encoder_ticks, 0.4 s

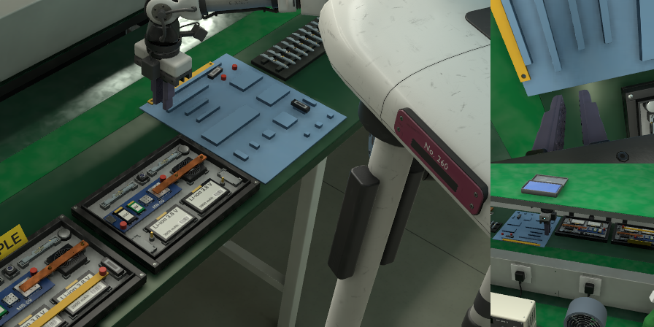R joints 27 96 -100 91 -84 80 -51, 766 172 53, 0 0 -100, -91 -41 0, 17. Torso joints 581. Base. Camera -419 656 1040, 64 -38 -67, -44 -89 7
2351,3137,907,3083,1091,2954,1465,17,581,0,0,2048

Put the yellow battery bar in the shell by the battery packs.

2286,3109,901,2901,1092,2955,1352,17,581,0,0,2048
